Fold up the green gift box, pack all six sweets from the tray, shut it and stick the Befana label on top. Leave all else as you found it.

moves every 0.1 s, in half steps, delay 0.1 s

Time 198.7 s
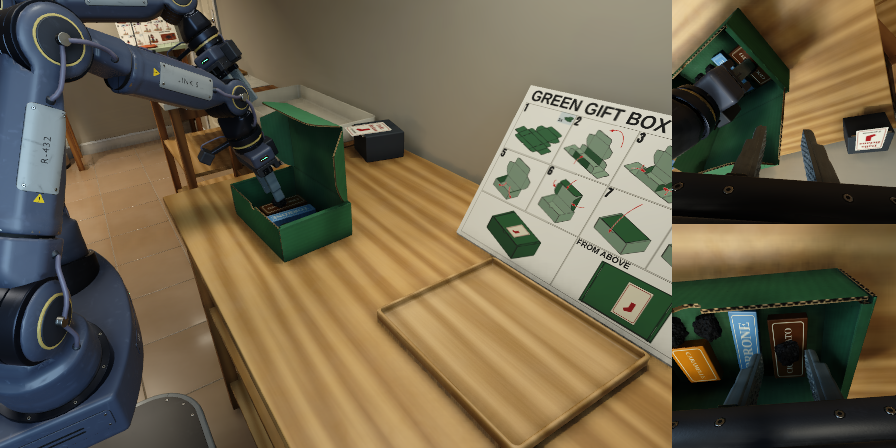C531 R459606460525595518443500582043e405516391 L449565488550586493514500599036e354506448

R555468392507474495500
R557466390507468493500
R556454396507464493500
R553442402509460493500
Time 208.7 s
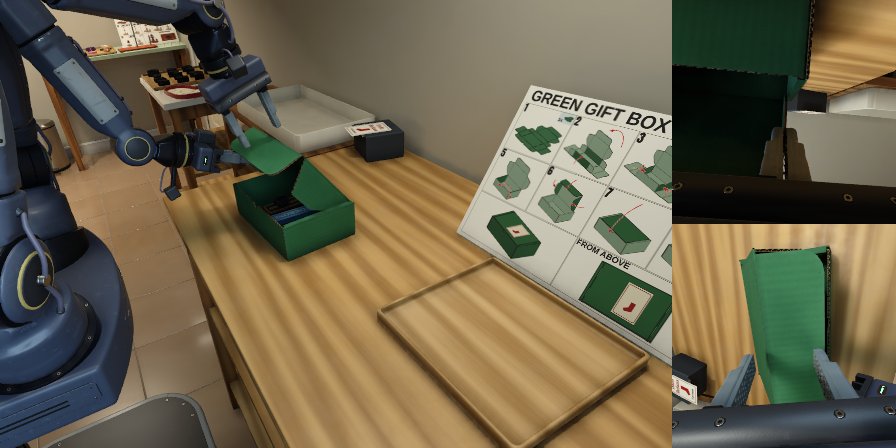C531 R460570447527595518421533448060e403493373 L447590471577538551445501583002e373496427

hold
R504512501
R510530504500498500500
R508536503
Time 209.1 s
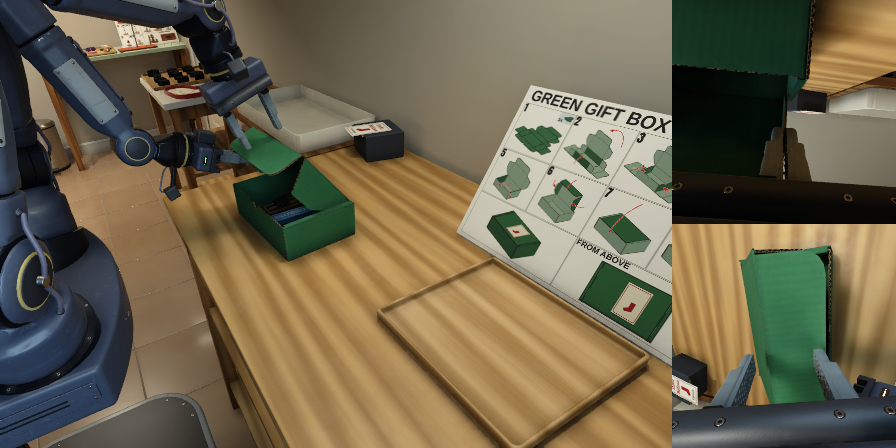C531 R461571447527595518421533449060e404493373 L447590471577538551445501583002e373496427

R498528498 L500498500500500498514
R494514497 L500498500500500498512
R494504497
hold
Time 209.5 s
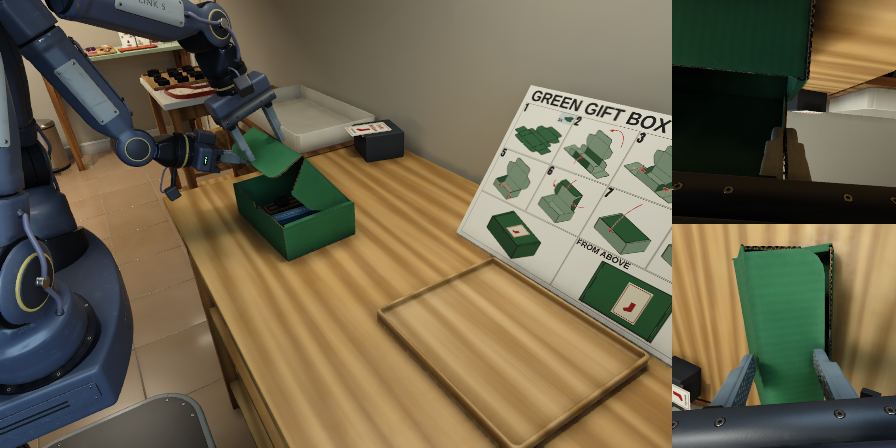C531 R461577448527595518421533448060e405494375 L447590471577537551445501583012e373496427

hold
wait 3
L496500497
L482500487494498509500
L460502473488498520500
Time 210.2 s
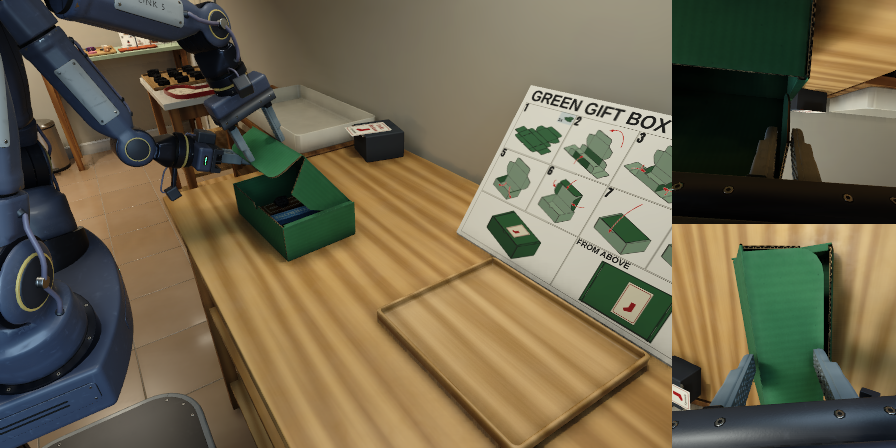C531 R461577448527595518421533448060e405494375 L447590471577538551444501583014e371496427

L459506477486506524500
L477514494486514524500
L496518513488520522500
L506520523491524519500
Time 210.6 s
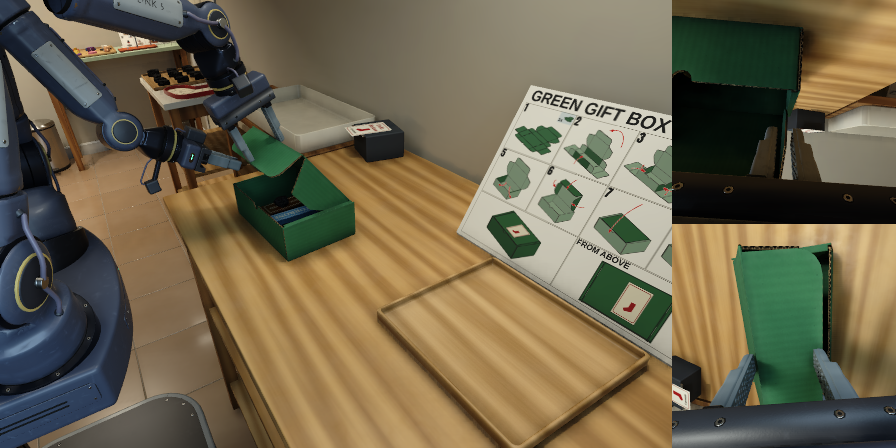C531 R461577447527595518421533448060e405494375 L441592468572555542450500586014e361492435

R500504500502500498500 L509522528493526519500
R502510500503500496500 L507522528493528519500
R502514500503500494500 L504520521494520513500
R500520500503500492500 L500520510
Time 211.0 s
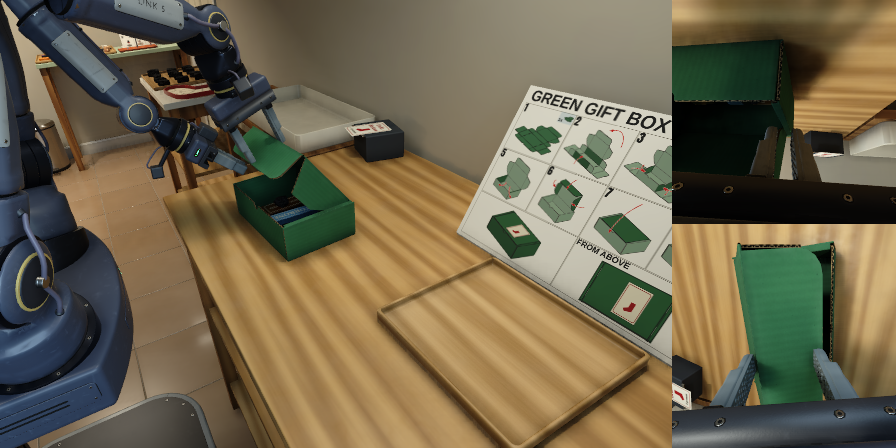C531 R461578448528594519422534448060e405494375 L443597473570566527465499594014e360492448

R498524498508500491500 L498518498
R498528498510500488500 L499514496
R498532498509500485500 L500508498
R498538498508500487500
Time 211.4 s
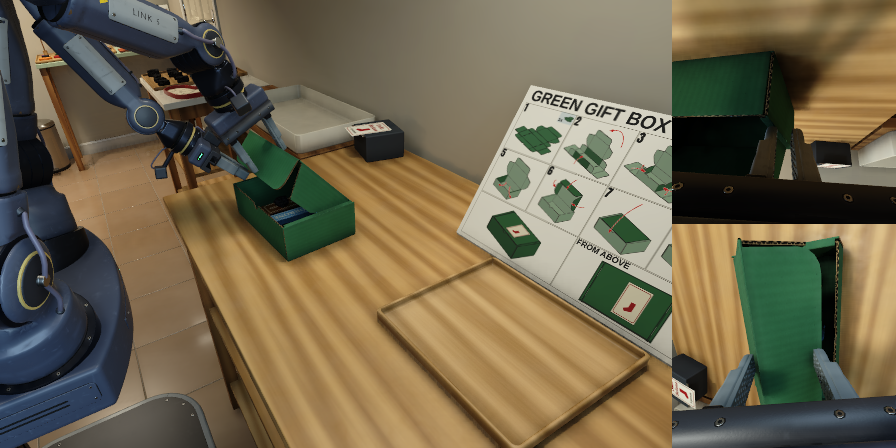C531 R461583448536590524425543451060e401494376 L443601474570568523468500595014e363493454

R500540500508500489500
R502538500508500489500
R500540498503500492500
R498544498496500501500
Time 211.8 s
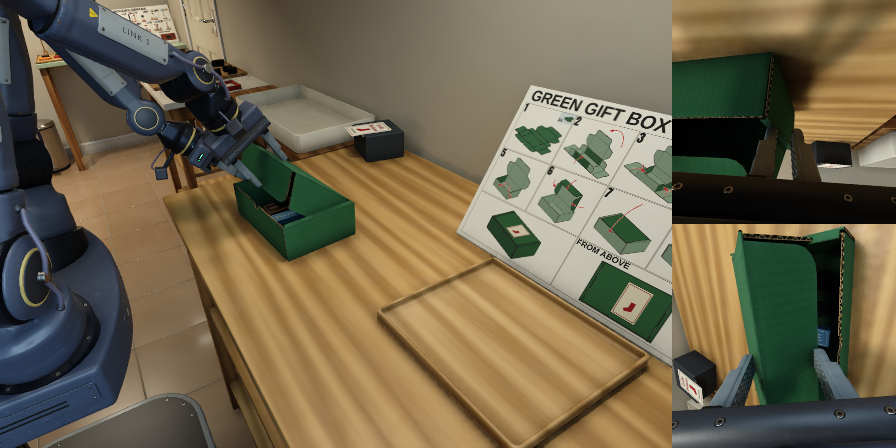C531 R462589449545584531430554454062e397494380 L443601474570568523468500595014e364493454

R497546495490500512497
R502532498488500520500e542512515 L498502500
R500518498484500524500e547510508 L497482516506504501500
R497514495481500527528e552512507 L497454538514510502500
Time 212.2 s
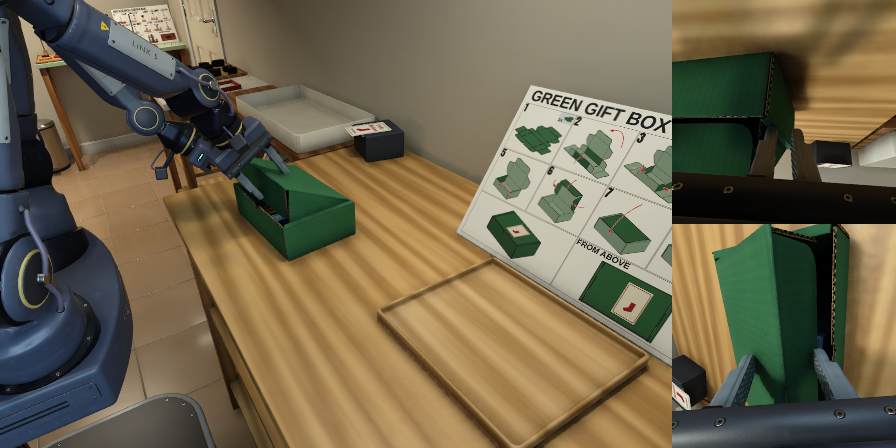C531 R462596448538589526426546451061e403497384 L443600474570568523469500595014e361493454

R489516492481500529500 L506448562528518503500
R482518487481500529500 L517460578540526503500
R482518487483500526500 L527476582546528504500
R486512489486500522500 L530478582548530502516
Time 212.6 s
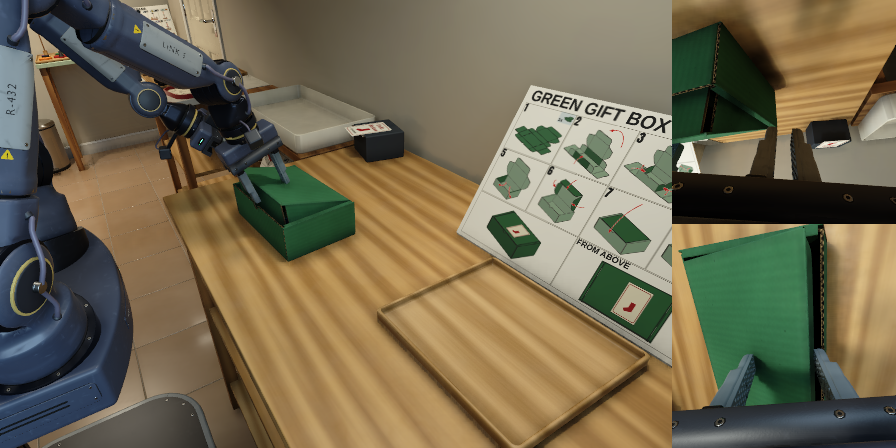C531 R459600447520597513419524447073e412499385 L445592489572563527484477596014e357493458

R489508492489500518500 L538480575548530502500
R491508494489500518500 L544482573546530504500
R491512494489500514500 L551482568546530504500
R493514495492500511500 L557482569548532502500
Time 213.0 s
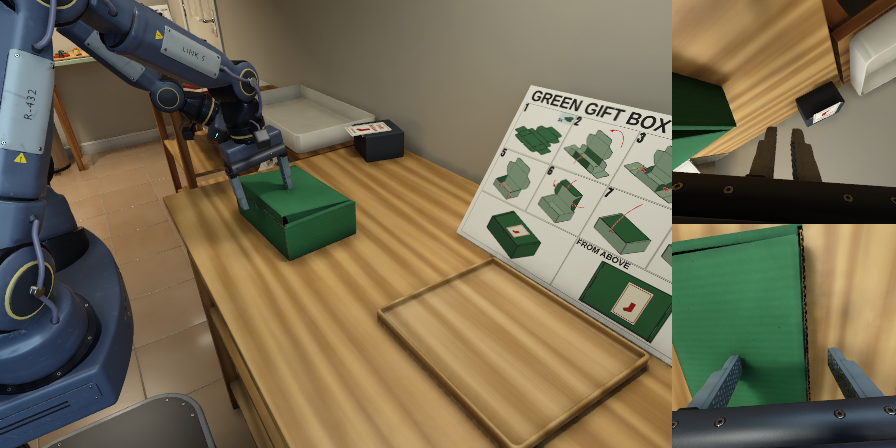C531 R458602446507600505417509445089e416502388 L454588505577555531506445583028e364497466

R495512495495500507500 L558484565548532502500
L560484565548532502500
R496488497 L560484563548530502500
R496468497 L559486561546530504500
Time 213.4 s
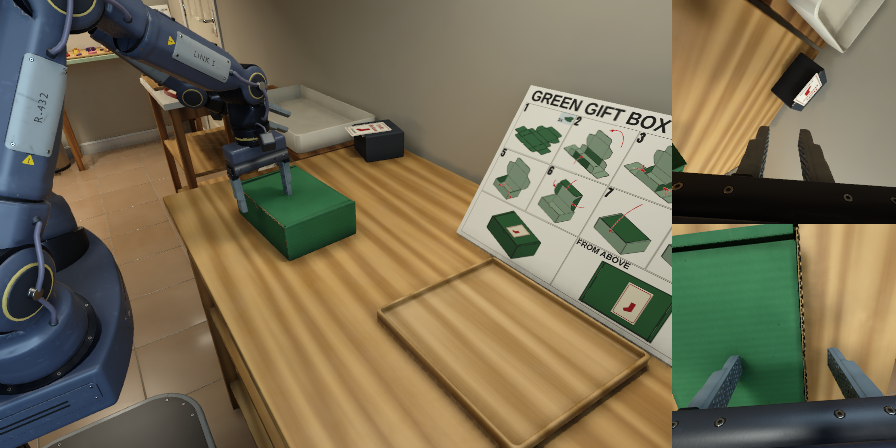C531 R457603445504600502417504445089e417503389 L467585520584546530524420556030e372503473

R500438498 L561486561548532504500
R503414496 L557492560546530502500
R517414485 L558508551538524501500
R535430472 L562528543526518500500
